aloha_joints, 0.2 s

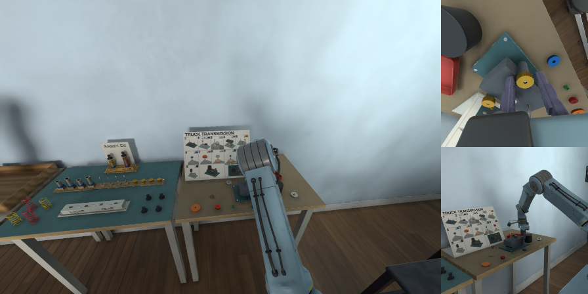R joints -9 49 -35 87 15 64 65, 628 -119 877, 0 0 -100, -88 48 0, 33. Torso joints 475. Camera 30 174 1487, 86 -10 -51, -11 -99 0
[-0.160, 0.856, -0.617, 1.511, 0.261, 1.123, 1.141, 0.46, 0.475]

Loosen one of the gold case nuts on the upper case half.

[-0.233, 0.900, -0.770, 1.533, 0.385, 1.177, 1.533, 0.46, 0.477]
